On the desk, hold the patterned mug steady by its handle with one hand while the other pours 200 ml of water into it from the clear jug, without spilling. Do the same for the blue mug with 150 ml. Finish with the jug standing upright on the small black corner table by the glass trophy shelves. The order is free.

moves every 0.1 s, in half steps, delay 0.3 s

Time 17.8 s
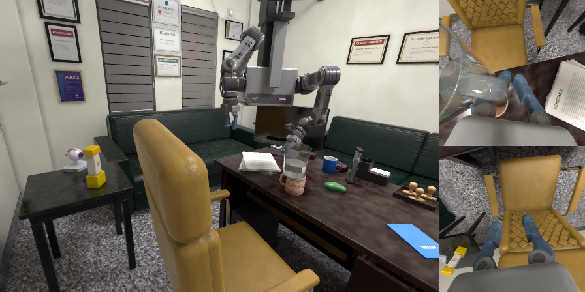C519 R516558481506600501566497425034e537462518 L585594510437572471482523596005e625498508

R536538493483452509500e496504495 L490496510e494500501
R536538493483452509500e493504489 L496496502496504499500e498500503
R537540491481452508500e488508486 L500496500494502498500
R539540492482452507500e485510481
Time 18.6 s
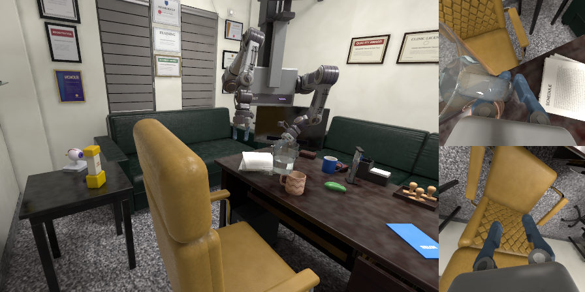C519 R527571479497599485595498470034e536463516 L579593517433573483500523597005e624497508

R539538492482452501500e499530469 L501498498496500499500
R539538492481452498500e493534467
R539538492481452498500e491536465
R539538492480452497500e497540468
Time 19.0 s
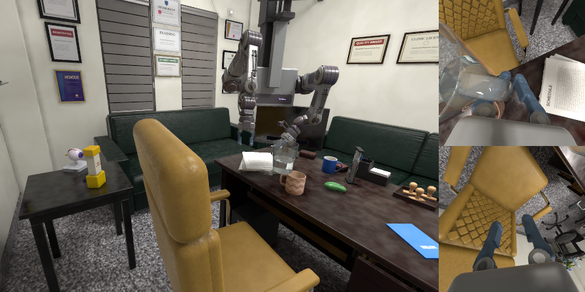C519 R534577478501597474600498496034e534466511 L578593517433572483500524597005e624498508

R538536494482456497500
R532530494485462496500
R524522496490472497500
R514514498494482498500
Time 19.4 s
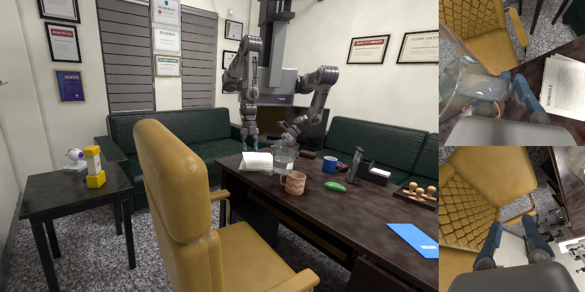C519 R540584476509594466597499523034e534472506 L578593517433572483500524597005e624498508

hold
hold
hold
hold
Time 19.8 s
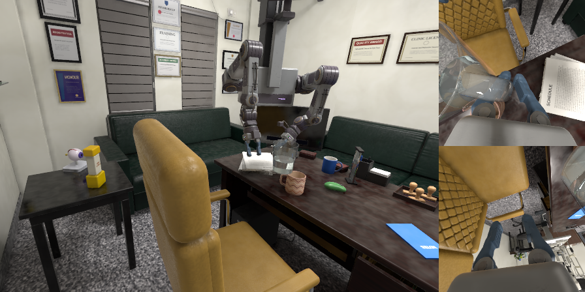C519 R544588476517591462592499540034e534476503 L578593517433572483501524597005e624498508

hold
hold
L500496497
hold
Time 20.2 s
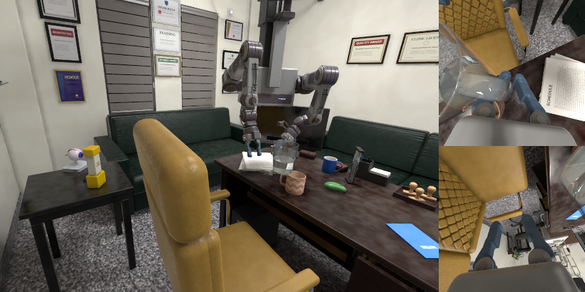C519 R544588476518591462591499541034e534477503 L578593517433572483500524597005e624498508

hold
hold
B499501500
B493504502
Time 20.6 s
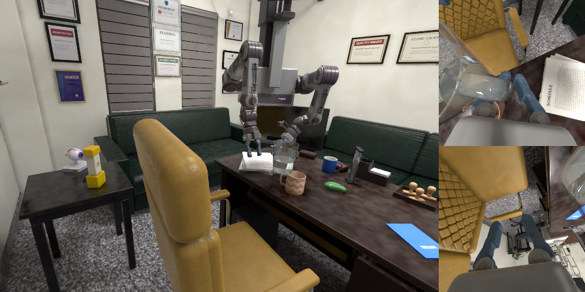C519 R544588476518591462591499541034e534477503 L578593517433572483500524597005e624498508

L500498500 B481511504
B468519507
B457525509
B451529510
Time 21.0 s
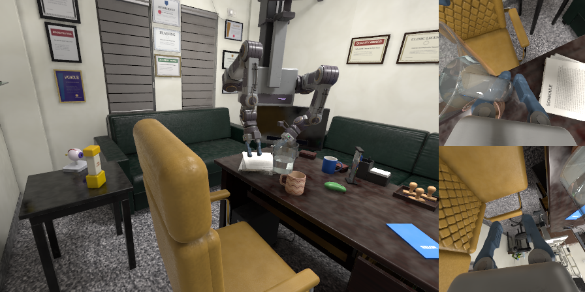C519 R545588476518591462591499541034e534477503 L579593517433572482500524597005e624497509

B448531511
B449530511
B454527510
B464521507
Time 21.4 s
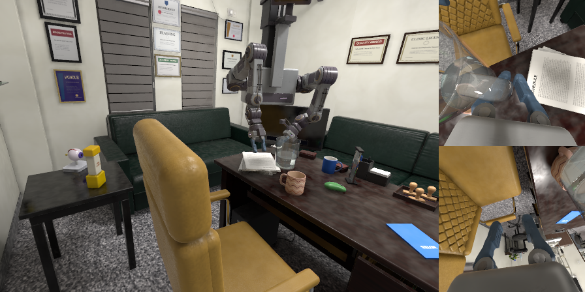C519 R554588493519591463590499543034e543477520 L587593535434572481498524597005e632498528

B476514505
R499498494 B489506502
hold
hold
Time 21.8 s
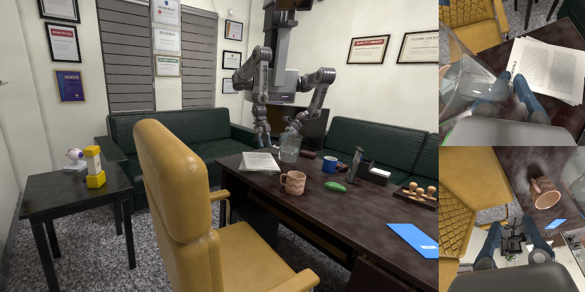C519 R565588515520591463589499546034e553477540 L597593558434572479495524597005e642498550

hold
hold
hold
hold
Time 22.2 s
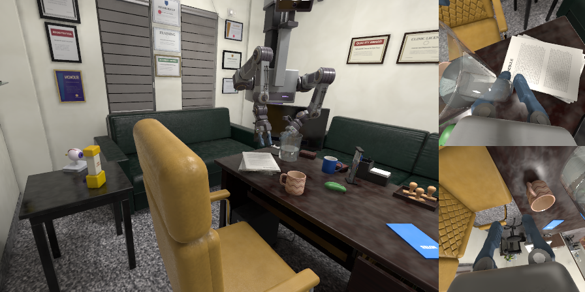C519 R566588517520591463589499546034e554477543 L597593560434572479495524597005e643498554

R504506498498494499500 L502504501498504499500
R508514496495486496500 L503512502501506498500e508508499
R515524494492476494500 L503518502502508497500e514510498
R521534493489466491500 L503518500502508497500e518512499
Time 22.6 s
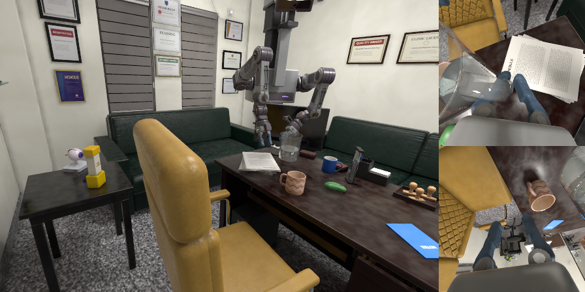C519 R566588517520591463589499546034e554477543 L597593560434572479495524597005e643498554

R526540492487458490500 L503514500e511508499
R529544492487454490500 Le506504499
R529546492486452489500
R530546493487452487500
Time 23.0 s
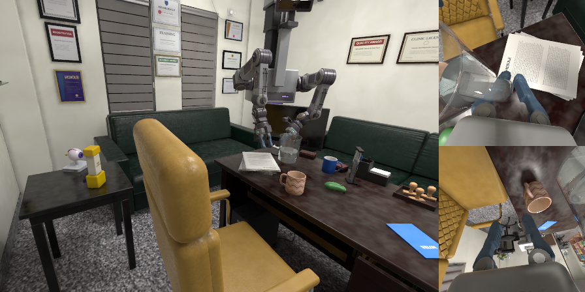C519 R568591516526589463583498555034e553481540 L598595560434573484499521598005e645499553

R529546492488452486500
R529546492488452486500
R528546494489452484500 L501496498497502500500
R526544495489454484500
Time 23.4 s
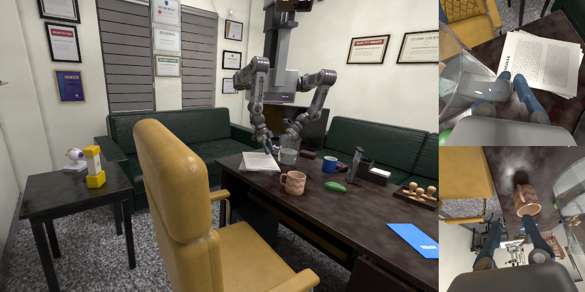C519 R573599515542584466564499577034e549494534 L598597561434574485500520598005e645500553

R522536497493462487500
R517528498493470489500 L501498498496500499500
R511516499
R506508499
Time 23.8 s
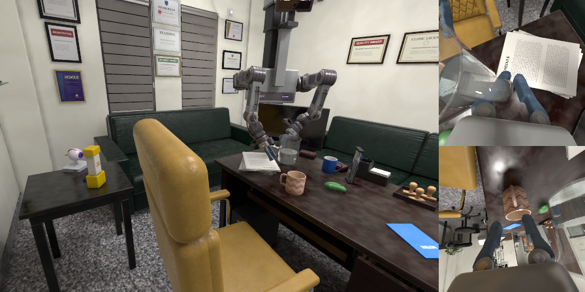C519 R577606514555579473545499589034e546503532 L598597561434574486501520598005e645500553

hold
hold
hold
hold
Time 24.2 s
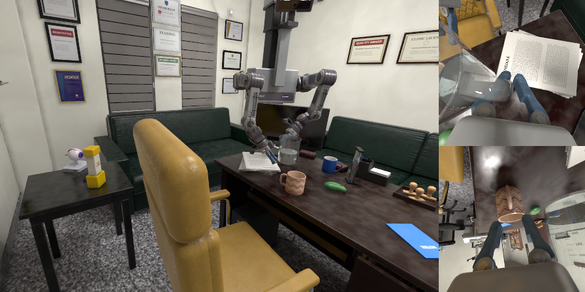C519 R580609514562576478533500594034e545509531 L598597561434574486501520598005e645500553

L500496497
R500500497
hold
hold
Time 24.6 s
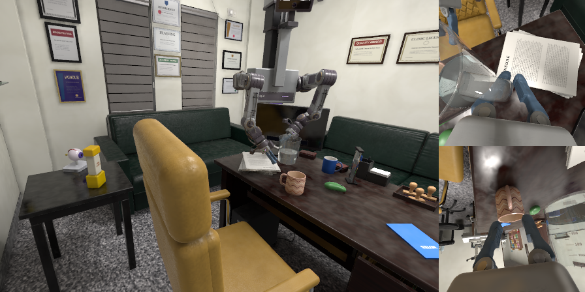C519 R580609514562576478533500594034e545509531 L598597561434574486501520598005e645500553

R501500498
hold
R501500498
hold
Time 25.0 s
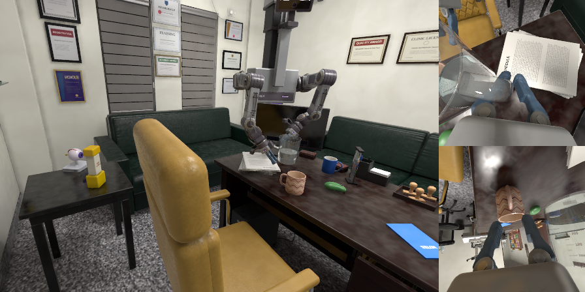C519 R580609513562576478533500594034e545509531 L598597560434574486501520598005e645500553

R501502498 L500498497
R504516498 L501498496500500500500
R508534496 L501498496504498501500
R515558494500498500500 L502498494510498503500
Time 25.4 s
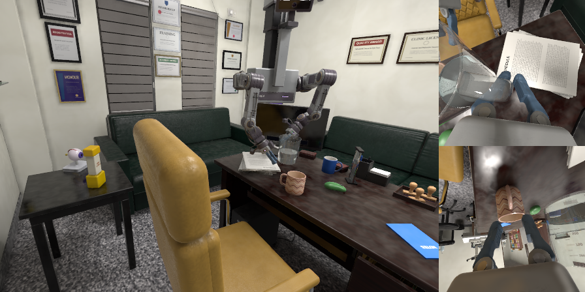C519 R580609513562576478533500594034e545509531 L598597560434574486501520598005e645500553

R520574490 L502498494515498504500
R530582488 L502498491520498503500
R537582485 L501496488526498502500
R540570488500500500500 L501494483529498502500
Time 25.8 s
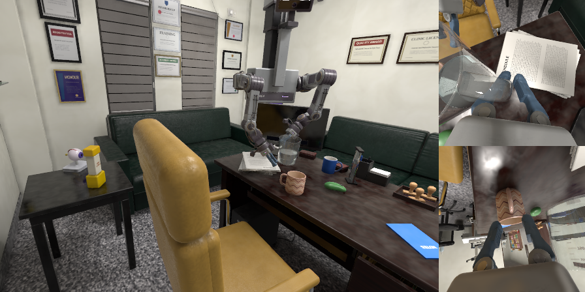C519 R581615513562576479532500595034e545517531 L598597560434574489500514599005e645499553

R538556487 L502492478532498502500
R534544488 L502492471532498502500
R529536489500502500474 L503490464532498502500
R521524493 L503488457532498502500
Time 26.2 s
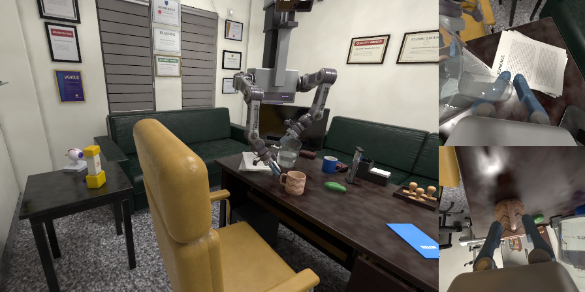C519 R586627511562576479532500595034e546527533 L598597559432574500499500600005e645498554

L505486451533500503500
R504504498500500500500 L505486448532500502500
L505486448532500502500
L504486452527498501500
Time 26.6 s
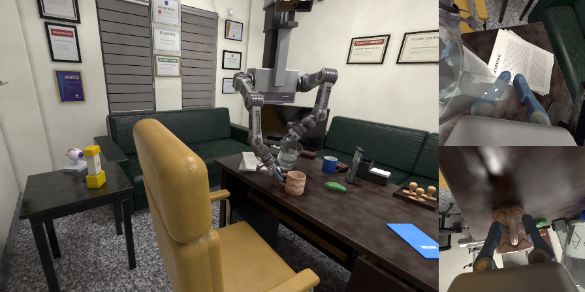C519 R591633509562576479532500595032e548535536 L598596553431571516499477597005e647499554

L503488460524498501500
L503488467517498501500
L502490474513500500500
L502494481
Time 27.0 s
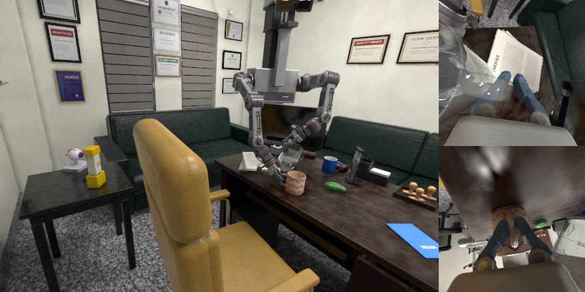C519 R591633509562576479532500595011e548535536 L598594546431566528499460592005e650503553

L500496490503500500500
L501498496
hold
hold
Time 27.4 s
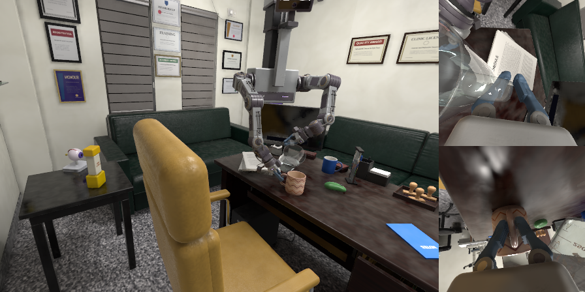C519 R591633509562576479532500595010e548535536 L599593542431563535499451587005e652507553

hold
hold
hold
hold
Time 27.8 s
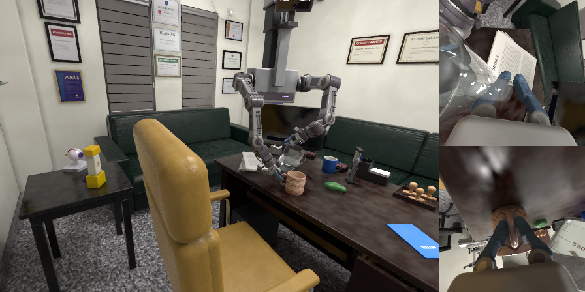C519 R591633509562576479532500595010e548535536 L599593542430563535499450587005e652507553

hold
hold
hold
hold
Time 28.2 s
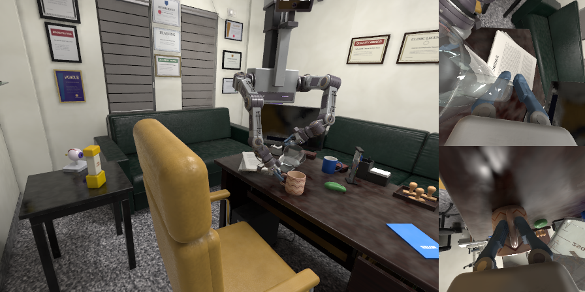C519 R591633509562576479532500595010e548535536 L599593542430563535499450587005e652507553

hold
hold
hold
hold
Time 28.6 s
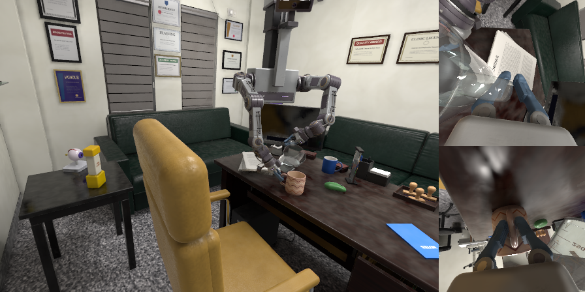C519 R591633509562576479532500595010e548535536 L599593542430563535499450587005e652507553

hold
hold
hold
hold
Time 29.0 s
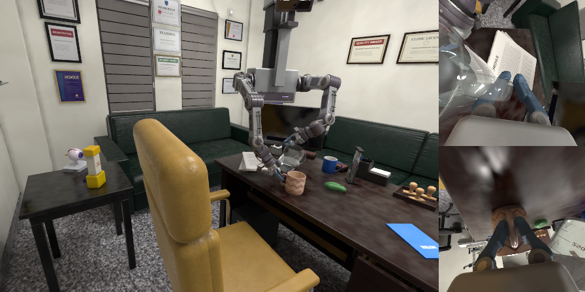C519 R591633509562576479532500595010e548535536 L599593542430563535499450587005e652507553

hold
L501496498501498498500
L501494498505498496500
L501488493511498496500
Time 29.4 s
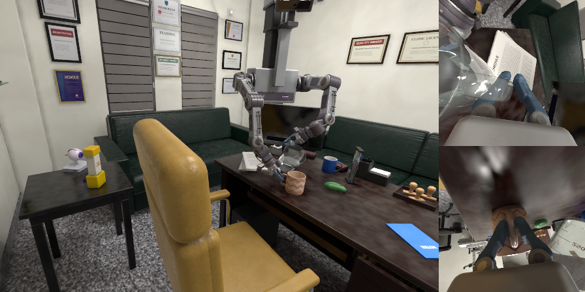C519 R591633509562576479532500595010e548535536 L599593542430563535499450587005e652507553

L500484487515498497500
L501482483517498501500
L502482481517498501500
L502482484519500502500
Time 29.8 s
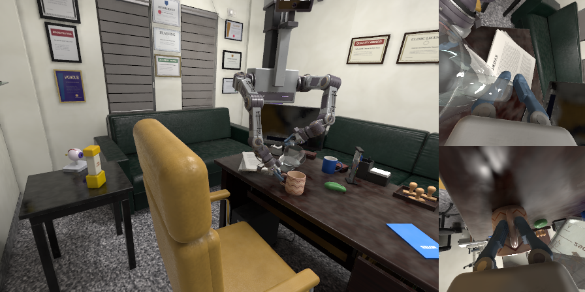C519 R591633509562576479532500595010e548535536 L599592541431562537497447585005e652508553

L501482486517500501500
R501500498 L501484488516500499500
L503486490513500500500
hold
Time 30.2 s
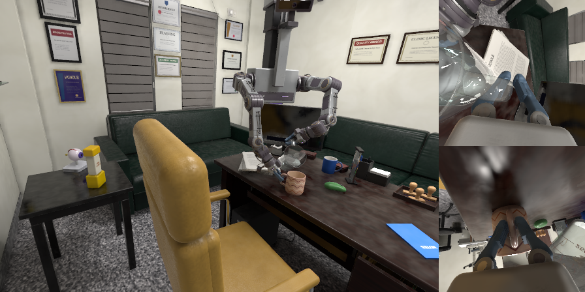C519 R591633509562576479532500595010e548535536 L599589539431557544497437578005e654512554

L502494494
L500496497502500501500
L500496497
hold
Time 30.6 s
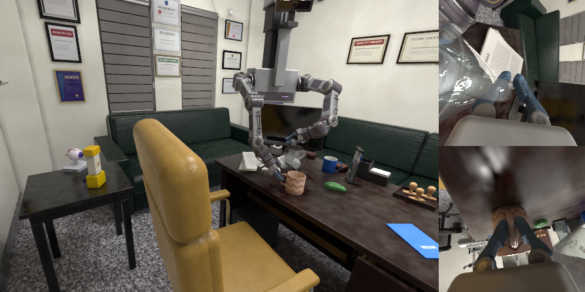C519 R591633509562576479532500595010e548535536 L599588538431554548497432573005e655514554

L501496496500500500500
hold
L501496496501500498500
hold
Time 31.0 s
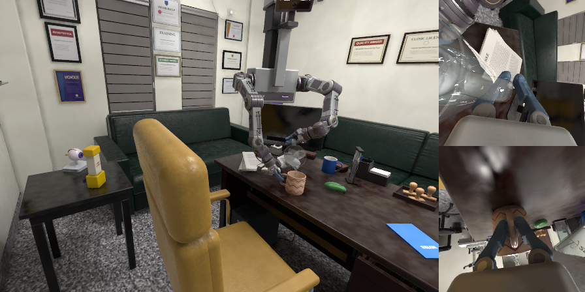C519 R591633509562576479532500595010e548535536 L599587537430553549498431572005e655515554

hold
L501496496502500501500
hold
hold
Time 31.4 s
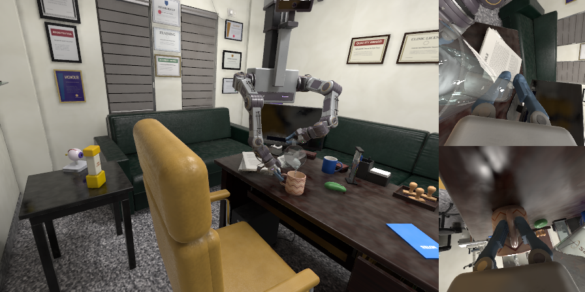C519 R591633509562576479532500595010e548535536 L599587537431553549498430572005e655515554

hold
L501498498501500498500
hold
L501496496503500500500
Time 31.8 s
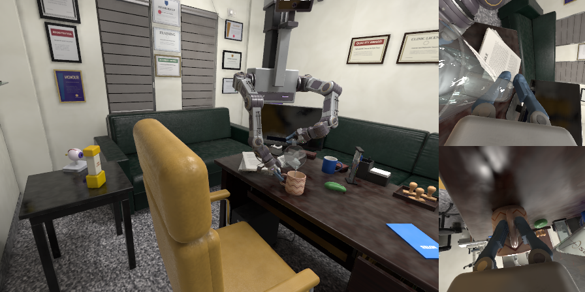C519 R591633509562576479532500595010e548535536 L599587537430552550498429571005e656516554

hold
L501496496
hold
L501496496500500500500
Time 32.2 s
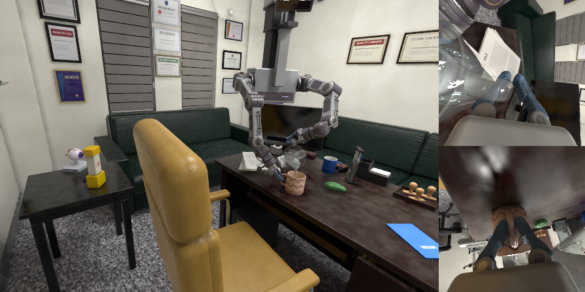C519 R591633509562576479532500595010e548535536 L599587537431552550498429570005e656517554

hold
L501496496503500500500
hold
hold
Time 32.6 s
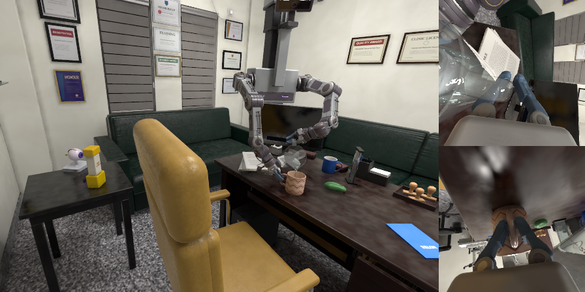C519 R591633509562576479532500595010e548535536 L599587536430551551498428569005e656517554

hold
L500496497500500500500
hold
L501496496502500501500
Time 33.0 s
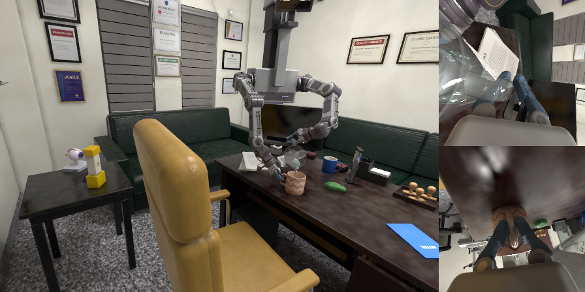C519 R591633509562576479532500595010e548535536 L599586536431550552498427568005e656518554

hold
L502496497503500500500
hold
L501496496
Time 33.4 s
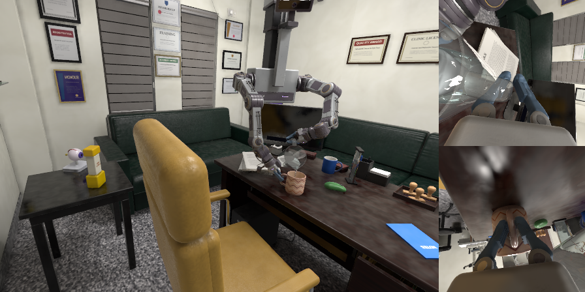C519 R591633509562576479532500595010e548535536 L599586536430550552498427568005e656519554

hold
L501496496502500501500
hold
L500496497503500500500
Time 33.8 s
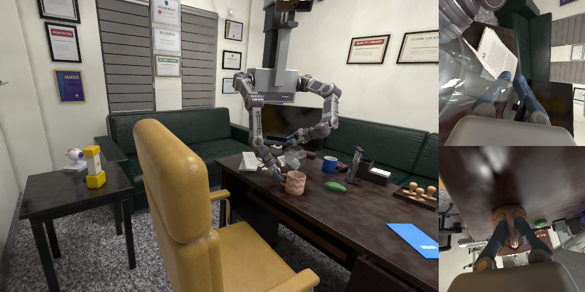C519 R591633509562576479532500595010e548535536 L599586535430549553498426567005e656519554

L500498497
hold
hold
hold
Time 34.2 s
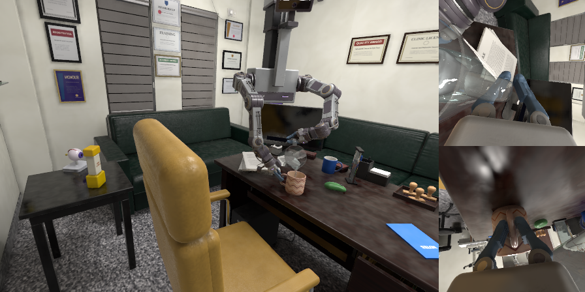C519 R591633509562576479532500595010e548535536 L599585535430548553498425566005e656520555

hold
hold
hold
L500496497501496498500
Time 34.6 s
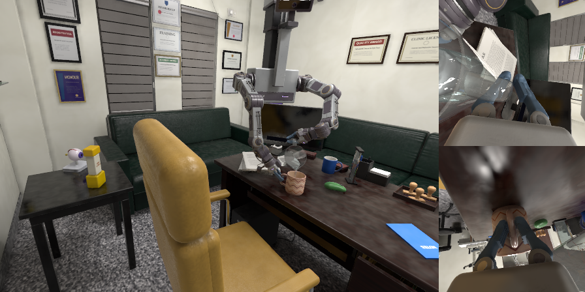C519 R591633509562576479532500595010e548535536 L599585535430548553498424565005e656520555

L501496496502494497500
L501496496504496498500
L501496496504498498500
L501496496
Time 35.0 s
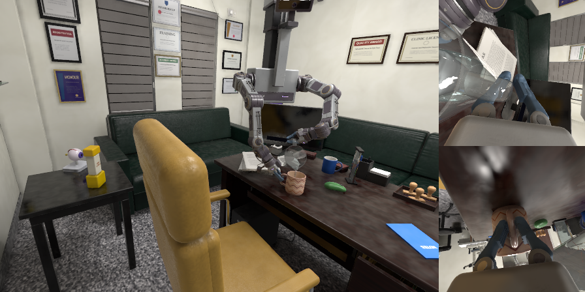C519 R591633509562576479532500595010e548535536 L599585535430548553498424565005e656520555

L499496494503500500500
L499496494
L499496494503500500500
hold
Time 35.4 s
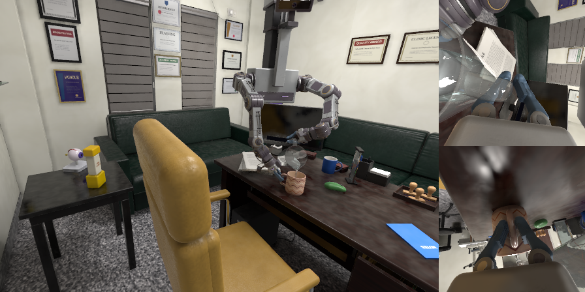C519 R591633509562576479532500595010e548535536 L599585534430548553495423563004e656521555

L501498496
L501498496
hold
L499504504492500501500
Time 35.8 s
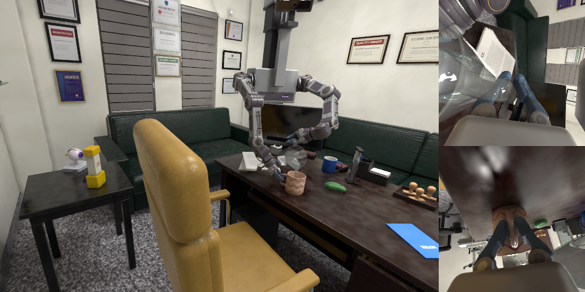C519 R591633509562576479532500595010e548535536 L599585533430547554495422562004e656522555

L500510513483500499500
L500516523473500499500
L500518526471500498500
L500520526468500498500
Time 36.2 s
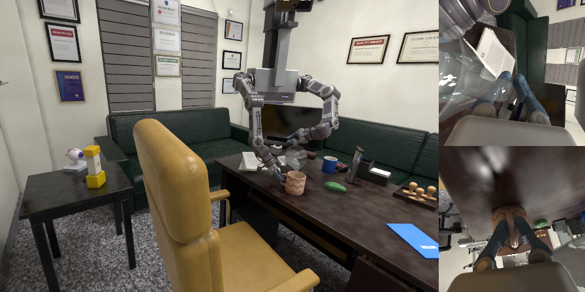C519 R591633509562576479532500595010e548535536 L599585533430547553495422563004e656522555

L502522524468500498500
L501520521471500498500
L502516517477500497500
L503510512484500498500
